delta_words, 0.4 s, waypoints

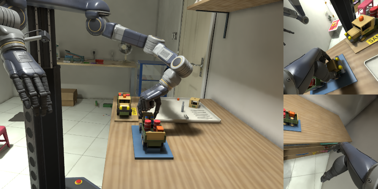R -270 184 519, 0 100 0, 80 0 -60, 96, tips 15 -12 123, 21 106 124, 4 106 125, -13 107 122, -28 104 102. L 44 308 808, -2 100 0, 99 1 14, 24, tips 14 -20 124, 14 -73 125, 7 -45 63, -10 -43 56, -22 -42 51. Base. Camera 387, 2 27 96, 100 -6 0

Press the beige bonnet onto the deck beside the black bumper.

R right 0 tipaway 0 L down 7 cw 1 close 15t502472492i504528492m500500500r501501500l500500500 B500500500
